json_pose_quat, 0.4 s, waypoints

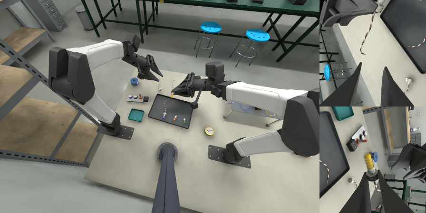R 269 23 156, 8 92 -38, 4 38 93, 16. L 327 114 176, 17 -79 -59, -31 52 -79, 33. Camera -95 15 629, 49 11 -86, 22 -97 0
{"right": {"position": [0.269, 0.023, 0.156], "rotation": [0.023, 0.039, 0.829, 0.557], "gripper": 0.016}, "left": {"position": [0.327, 0.114, 0.176], "rotation": [0.005, -0.179, 0.873, -0.453], "gripper": 0.033}}

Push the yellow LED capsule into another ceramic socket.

{"right": {"position": [0.242, 0.062, 0.122], "rotation": [0.045, 0.036, 0.920, 0.388], "gripper": 0.012}, "left": {"position": [0.360, 0.159, 0.143], "rotation": [0.005, -0.261, 0.926, -0.272]}}
